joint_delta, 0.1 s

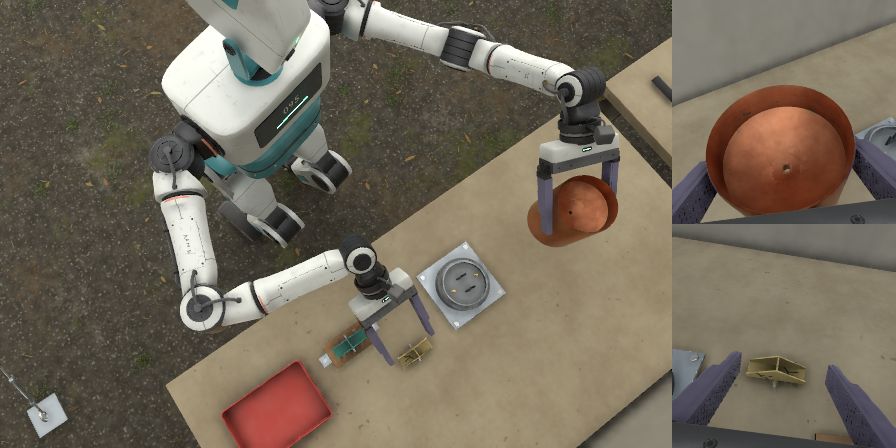R joints 91 38 -87 102 -139 84 80, 652 -207 912, 76 -20 -62, -26 -97 0, 96. L joints 85 24 -36 58 -114 78 -14, 742 184 1048, 64 -46 -62, -58 -82 0, 115. Torso joints 221. Base. Camera 522 -301 1927, -15 19 -97, 76 65 0

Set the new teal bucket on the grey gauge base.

R520568504599539535512500 L502500500501500502502487 B500500500
